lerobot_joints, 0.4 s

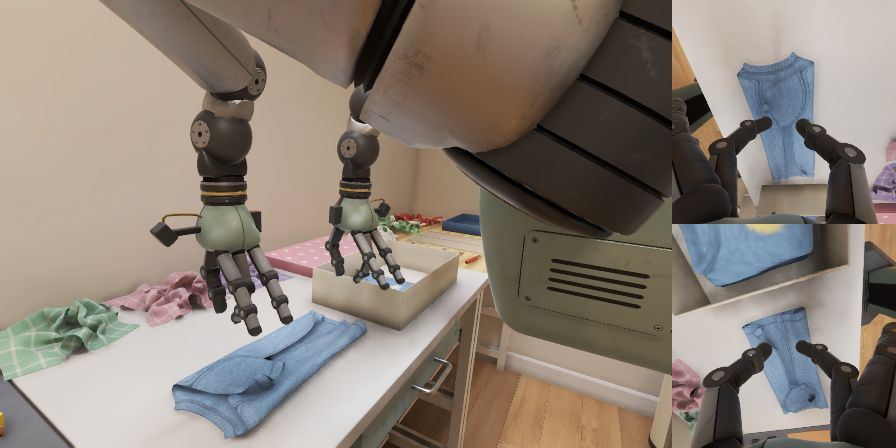R joints 118 34 -113 128 -71 13 13, 419 -139 122, 2 0 -100, -98 19 -2, 27, tips 0 -23 145, 23 103 129, 0 21 147, -23 103 129. L joints 118 29 -115 117 -70 20 -16, 454 126 129, -4 0 -100, 98 -20 -4, 27, tips 0 23 145, 23 -102 129, 0 -22 146, -23 -102 129. Torso joints 647. Base. Camera 66 456 352, 54 -82 -19, -83 -55 5
{"right_j1.pos": 118.4, "right_j2.pos": 33.7, "right_j3.pos": -113.4, "right_j4.pos": 127.7, "right_j5.pos": -70.6, "right_j6.pos": 12.9, "right_j7.pos": 12.8, "right_grip.pos": 21, "right_thumb_x.pos": 0.0, "right_thumb_y.pos": -23.2, "right_thumb_z.pos": 145.1, "right_index_x.pos": 23.0, "right_index_y.pos": 102.6, "right_index_z.pos": 129.2, "right_middle_x.pos": 0.0, "right_middle_y.pos": 21.5, "right_middle_z.pos": 146.9, "right_ring_x.pos": -23.0, "right_ring_y.pos": 102.6, "right_ring_z.pos": 129.2, "left_j1.pos": 118.4, "left_j2.pos": 29.1, "left_j3.pos": -115.1, "left_j4.pos": 116.5, "left_j5.pos": -69.9, "left_j6.pos": 19.7, "left_j7.pos": -16.4, "left_grip.pos": 21, "left_thumb_x.pos": 0.0, "left_thumb_y.pos": 23.0, "left_thumb_z.pos": 144.6, "left_index_x.pos": 23.0, "left_index_y.pos": -102.3, "left_index_z.pos": 129.0, "left_middle_x.pos": 0.0, "left_middle_y.pos": -21.5, "left_middle_z.pos": 146.5, "left_ring_x.pos": -23.0, "left_ring_y.pos": -102.0, "left_ring_z.pos": 129.2, "t1.pos": 647.2, "forward.pos": 0.0, "left.pos": 0.0, "turn_left.pos": 0.0}

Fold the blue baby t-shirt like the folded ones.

{"right_j1.pos": 118.4, "right_j2.pos": 33.8, "right_j3.pos": -112.7, "right_j4.pos": 130.8, "right_j5.pos": -70.6, "right_j6.pos": 11.2, "right_j7.pos": 31.1, "right_grip.pos": 22, "right_thumb_x.pos": 0.0, "right_thumb_y.pos": -23.2, "right_thumb_z.pos": 145.1, "right_index_x.pos": 23.0, "right_index_y.pos": 102.7, "right_index_z.pos": 129.1, "right_middle_x.pos": 0.0, "right_middle_y.pos": 21.2, "right_middle_z.pos": 146.8, "right_ring_x.pos": -23.0, "right_ring_y.pos": 102.6, "right_ring_z.pos": 129.4, "left_j1.pos": 117.0, "left_j2.pos": 19.5, "left_j3.pos": -115.5, "left_j4.pos": 104.5, "left_j5.pos": -68.9, "left_j6.pos": 25.4, "left_j7.pos": -33.9, "left_grip.pos": 22, "left_thumb_x.pos": 0.0, "left_thumb_y.pos": 23.2, "left_thumb_z.pos": 144.5, "left_index_x.pos": 23.0, "left_index_y.pos": -102.3, "left_index_z.pos": 128.9, "left_middle_x.pos": 0.0, "left_middle_y.pos": -21.6, "left_middle_z.pos": 146.4, "left_ring_x.pos": -23.0, "left_ring_y.pos": -101.8, "left_ring_z.pos": 129.4, "t1.pos": 647.9, "forward.pos": 0.0, "left.pos": -0.1, "turn_left.pos": 0.0}
